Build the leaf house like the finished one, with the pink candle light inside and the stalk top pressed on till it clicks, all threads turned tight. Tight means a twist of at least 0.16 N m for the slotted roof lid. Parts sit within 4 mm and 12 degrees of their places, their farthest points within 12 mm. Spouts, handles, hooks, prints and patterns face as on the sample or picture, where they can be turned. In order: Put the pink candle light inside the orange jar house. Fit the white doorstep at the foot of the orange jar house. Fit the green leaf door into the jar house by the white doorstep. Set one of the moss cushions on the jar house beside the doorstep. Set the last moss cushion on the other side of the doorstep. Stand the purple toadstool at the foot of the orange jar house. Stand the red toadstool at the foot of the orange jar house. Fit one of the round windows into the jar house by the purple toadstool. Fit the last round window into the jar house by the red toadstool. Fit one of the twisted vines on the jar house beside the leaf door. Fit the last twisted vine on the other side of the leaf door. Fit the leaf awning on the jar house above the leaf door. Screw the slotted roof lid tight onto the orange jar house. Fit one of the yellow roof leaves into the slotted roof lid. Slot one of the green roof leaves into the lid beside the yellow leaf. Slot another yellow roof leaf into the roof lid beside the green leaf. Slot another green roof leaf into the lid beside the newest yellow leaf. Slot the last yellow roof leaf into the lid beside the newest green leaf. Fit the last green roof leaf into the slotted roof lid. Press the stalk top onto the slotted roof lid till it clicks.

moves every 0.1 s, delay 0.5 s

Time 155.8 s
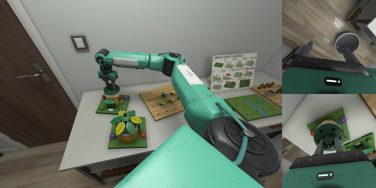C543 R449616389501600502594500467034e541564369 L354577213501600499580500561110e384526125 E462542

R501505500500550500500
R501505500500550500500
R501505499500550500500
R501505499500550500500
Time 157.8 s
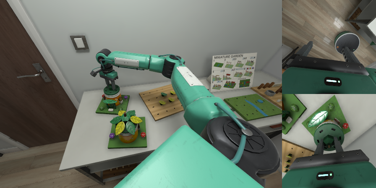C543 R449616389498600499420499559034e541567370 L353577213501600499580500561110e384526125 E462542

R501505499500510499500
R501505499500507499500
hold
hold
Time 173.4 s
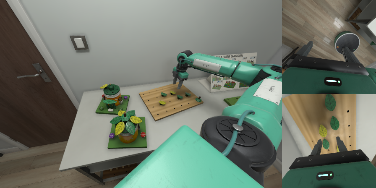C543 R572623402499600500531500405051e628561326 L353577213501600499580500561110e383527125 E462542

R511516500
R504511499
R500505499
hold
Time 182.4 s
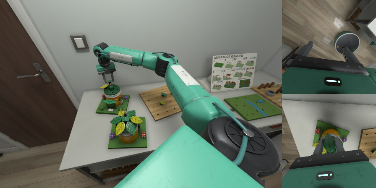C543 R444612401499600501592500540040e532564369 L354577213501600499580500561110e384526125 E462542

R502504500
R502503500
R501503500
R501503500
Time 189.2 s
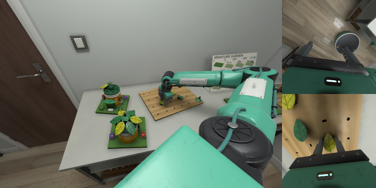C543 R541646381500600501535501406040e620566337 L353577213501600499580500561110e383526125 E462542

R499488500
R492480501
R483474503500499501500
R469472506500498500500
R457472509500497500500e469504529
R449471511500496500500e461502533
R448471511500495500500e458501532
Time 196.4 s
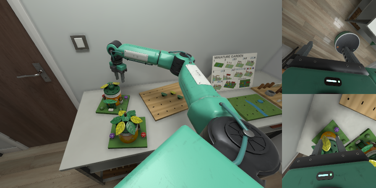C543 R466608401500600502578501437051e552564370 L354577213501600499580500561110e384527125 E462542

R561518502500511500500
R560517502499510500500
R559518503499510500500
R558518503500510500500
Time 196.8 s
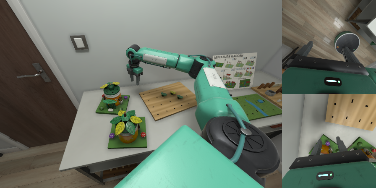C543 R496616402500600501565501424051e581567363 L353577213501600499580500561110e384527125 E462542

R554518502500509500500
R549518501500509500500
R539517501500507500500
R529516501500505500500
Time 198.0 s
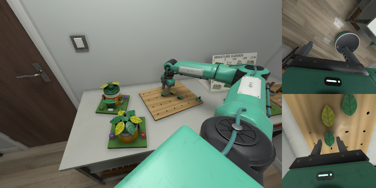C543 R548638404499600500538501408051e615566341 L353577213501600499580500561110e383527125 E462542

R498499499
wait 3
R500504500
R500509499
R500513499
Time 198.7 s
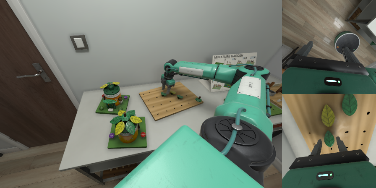C543 R547638404499600501538501408051e615566341 L353577213501600499580500561110e383527125 E462542

R500515499
R501513499
R501508499
R500503499
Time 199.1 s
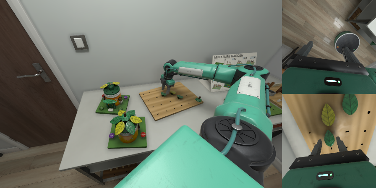C543 R547639404499600501538501408051e615567342 L353577213501600499580500561110e383527125 E462542

hold
hold
R500499499500500500479
hold
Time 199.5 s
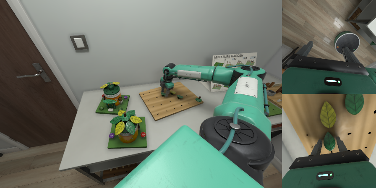C543 R547645404499600500538501408051e614568342 L353577213501600499580500561110e383527125 E462542

hold
hold
hold
hold
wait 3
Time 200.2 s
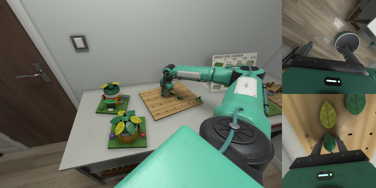C543 R547646404499600500538501408051e614568342 L353577213501600499580500561110e383527125 E462542

hold
R501493499
R499487499
R492480498500501500500
R483475496
R468471493500501500500
R456471490500502500500e478498519
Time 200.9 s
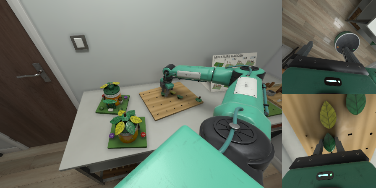C543 R547646404499600500538501408040e614568342 L353577213501600499580500561110e383527125 E462542

R450471489500504500500
R447471489500505500500
R447472488500506500500
R447472488500507500500
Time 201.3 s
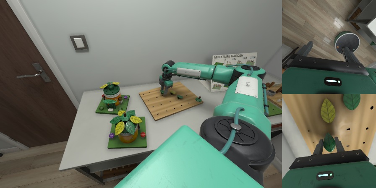C543 R543638404499600500537501407040e613567343 L353577213501600499580500561110e383527125 E462542

R447471488500508500500
R447471488500509500500
R447471488500510501500e455491519
R447472488500511501500
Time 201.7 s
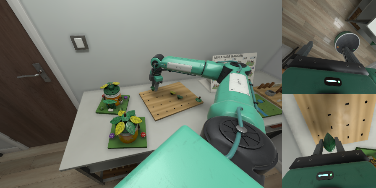C543 R519624399500600500531500405040e599567354 L353577213501600499580500561110e383527125 E462542

R448472489500513500500
R449475489500513500500
R452487489500513500500
R459503491500511501500
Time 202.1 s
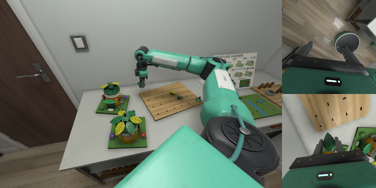C543 R495612394500600500519500402040e581565363 L353577213501600499580500561110e383527125 E462542

R475518494501507501500
R490524497501503501500
R499520499500501500500
R502513500
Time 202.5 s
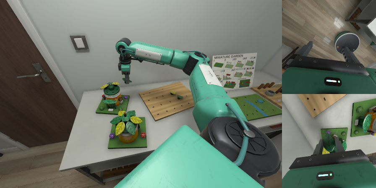C543 R472601389500600500499500400040e560562369 L354578213501600499580500561110e384527125 E462542

R501506500
hold
hold
hold
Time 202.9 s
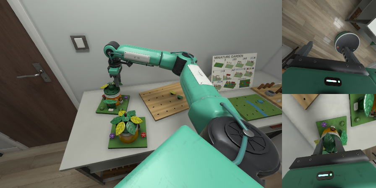C543 R462609387499600500490500401040e554565369 L354578213501600499580500561110e384527125 E462542

hold
hold
R502499500
R503500500
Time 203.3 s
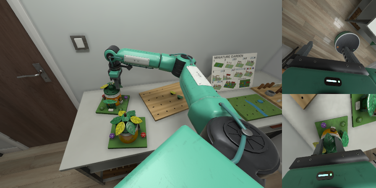C543 R462611387500600500490500401040e554566369 L354577213501600499580500561110e384527125 E462542

hold
hold
R501499499
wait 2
R500501500
R499502500
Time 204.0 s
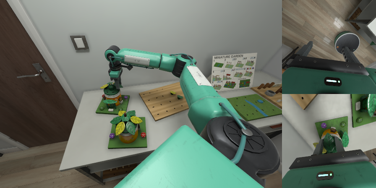C543 R463611387500600500490500401040e554566369 L354578213501600499580500561110e384527125 E462542

R500503500
R501503500
R502503500
R502503499
R501504499
R501504500
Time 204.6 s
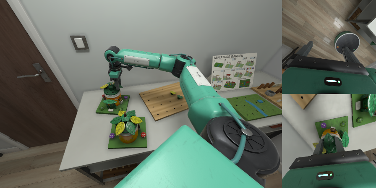C543 R462612387500600500490500401040e554566369 L354578213501600499580500561110e384527125 E462542

R501503500
R501503500
R501504499
R501503499
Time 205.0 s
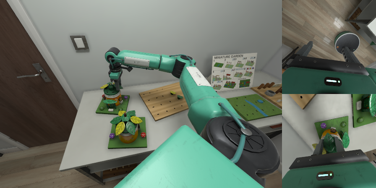C543 R463614387500600500490500401040e554567369 L354577213501600499580500561110e384527125 E462542

R501503499500500500500
R501502499
R501500499
hold
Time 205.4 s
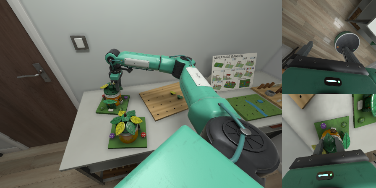C543 R462616388500600500490500401040e554568369 L354577213501600499580500561110e384527125 E462542

R501499499
hold
hold
R501499500500500500510
R501499500500500500506
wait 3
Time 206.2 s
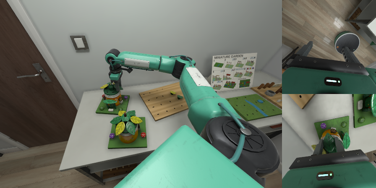C543 R462616387500600500490500401040e554568369 L354577213501600499580500561110e384527125 E462542

hold
R501491499
R503483500
R515481503500498500500e511489499 Le498501502
R530485506500496500505
R546494509500494501500
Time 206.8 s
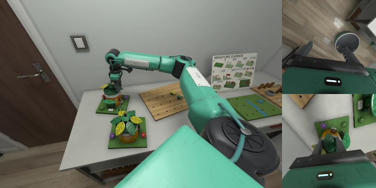C543 R462616388500600500490500401046e554568369 L354577213501600499580500561110e384527125 E462542

R558506512500493500500
R563513513500492500500
R562515513500491500500
R562515513500492500500
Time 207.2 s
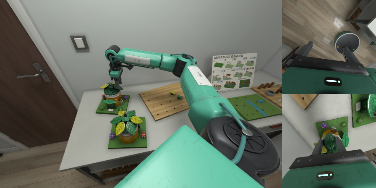C543 R467609388500600501492501400046e560564369 L354577213501600499580500561110e384527125 E462542

R561515512499492500500
R561515512499492500500
R561515513500492499500
R561515513500492499500
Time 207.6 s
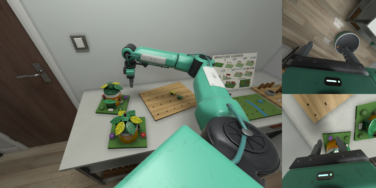C543 R491612394499600501503501400051e583566362 L353577213501600499580500561110e384527125 E462542

R561515512500492500500
R559516511500492500500
R557516512500492500500
R554516511501493500500
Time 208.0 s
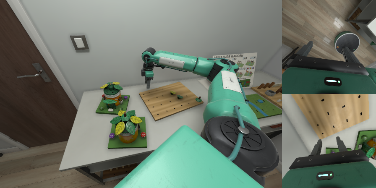C543 R518619399499600500516500401051e602567352 L353577213501600499580500561110e383527125 E462542

R550516510501494500500
R541515508500495500500
R530514506500496499500
R517513503
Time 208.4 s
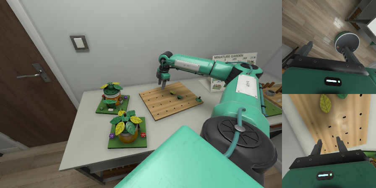C543 R544627405499600500528500404051e615566341 L353577213501600499580500561110e383527125 E462542

R507510501500499500500
R502505499
hold
R500499499
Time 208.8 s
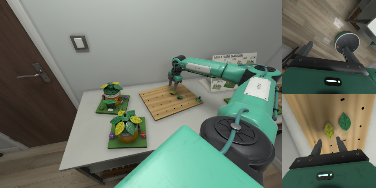C543 R562633409499600500536501407051e620564336 L353577213501600499580500561110e383527125 E462542

hold
hold
hold
R499499498
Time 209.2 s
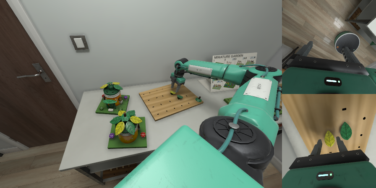C543 R567638410499600500538500407051e621564335 L353577213501600499580500561110e383527125 E462542

R498499498
hold
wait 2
R501504499
R501509499
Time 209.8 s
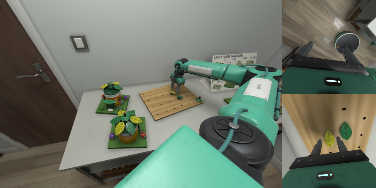C543 R567638410499600500538500407051e621564335 L353577213501600499580500561110e383527125 E462542

R500513499
R500515499
R500512499
R500507499
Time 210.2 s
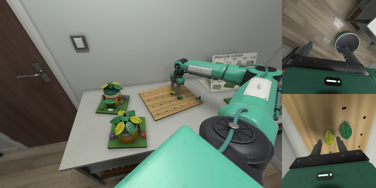C543 R567638410499600500538500407051e621564335 L353577213501600499580500561110e383527125 E462542

R500503499
hold
hold
R500499500500500500479
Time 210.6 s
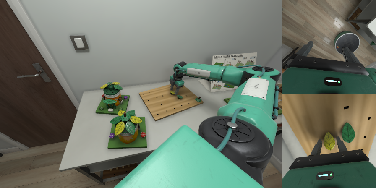C543 R567645409499600500538500407051e620565336 L353577213501600499580500561110e383527125 E462542

hold
hold
hold
R501499499
hold
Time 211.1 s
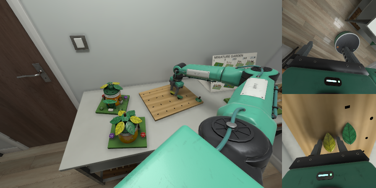C543 R567646409499600500538500407051e620566337 L353577213501600499580500561110e383527125 E462542

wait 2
R500493499
R499487498501501500500
R491481496501506500500
R480476493500513500500
R467475490500521500500
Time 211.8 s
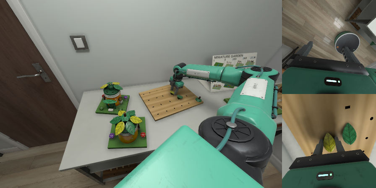C543 R567646410499600500538500407040e620566337 L353577213501600499580500561110e383527125 E462542

R456477486500529500500
R450477484499532500500e484501517
R447477483499533500500e480500520
R445478483500533500500e476501522
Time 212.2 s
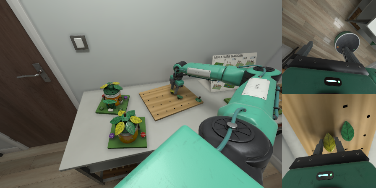C543 R564640409499600501531501405040e620565336 L353577213501600499580500561110e383527125 E462542

R446479483500531500500e474502522
R446477482500529500500
R445477482500527500500
R445478482500524500500
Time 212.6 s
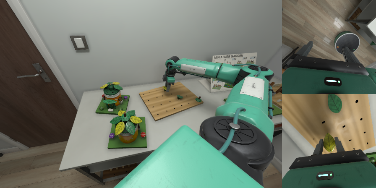C543 R544630403500600500489500401040e613566343 L353578213501600499580500561110e383527125 E462542

R444478482500522501500
R445477483500520501500
R446478483500517500500e453492521
R446478483500515500500 Le500498501
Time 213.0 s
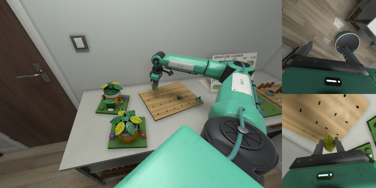C543 R520620396500600500446500416040e601566353 L353577213501600499580500561110e383527125 E462542

R445477483500513501500
R445478482500510501500
R446481482500508500500
R450493484500507500500
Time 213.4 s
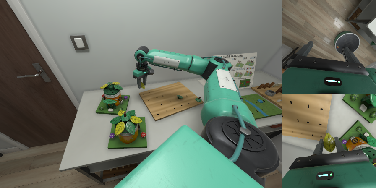C543 R498612389499600500424500435040e587566361 L353577213501600499580500561110e383527125 E462542

R457507487500505501500
R474519491500503501500
R489525496
R498521499
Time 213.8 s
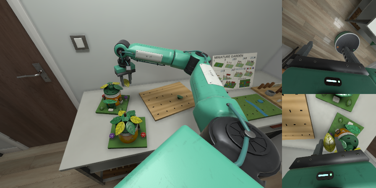C543 R474602382499600500413499451040e565561368 L353577213501600499580500561110e384526125 E462542

R501513499
R501506500
R501502500501501500500
hold
